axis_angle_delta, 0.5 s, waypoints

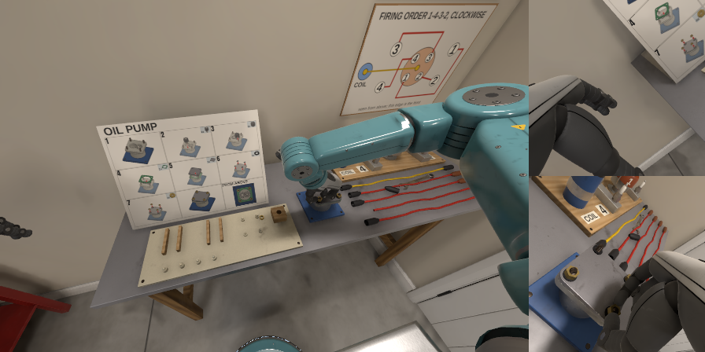R 441 -258 62, 0 0 -100, 6 -100 0, 5, tips 17 31 107, 18 59 109, 6 44 63. L 398 410 151, 0 0 -100, -100 0 0, 96, tips 15 12 123, 21 -106 124, 4 -106 125. Base. Head -14 44. Camera 170 -20 480, 69 -18 -70, -25 -97 0

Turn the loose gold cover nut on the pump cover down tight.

right position: 0.1 -0.1 0.0; rotation: 0.02 0.00 1.00 22.3; gripper: 0.9; thumb: 0.0 -0.2 -0.1; index: -0.1 0.4 0.0; middle: 0.0 -0.1 0.8
left position: 0.0 0.0 0.0
